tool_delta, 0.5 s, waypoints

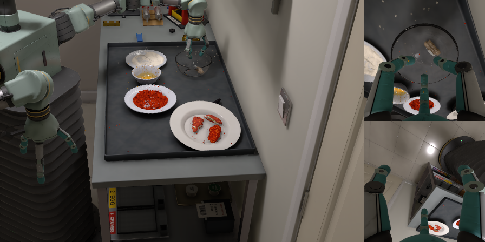R -348 879 1017, 0 100 0, -6 0 100, 142, tips 0 -82 147, 71 41 147, -71 41 147. L 87 1005 1905, 0 100 0, 100 0 -1, 45, tips 0 30 147, 26 -15 147, -26 -15 147. Base. Camera 1108, 2 59 81, 100 -3 0

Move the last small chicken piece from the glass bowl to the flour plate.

R500500500500500500500t500499500 L497517559485502468501t500500500i500500500m499500500 B500500500
